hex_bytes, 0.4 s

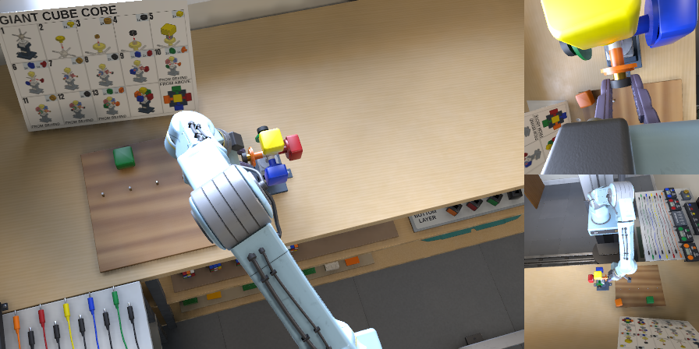R 24 1182 560, 52 82 22, 27 9 -96, 25. Base. Camera 1336, 6 92 40, 100 -6 0

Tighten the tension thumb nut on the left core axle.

8158107E1A848119B3D7D800800800
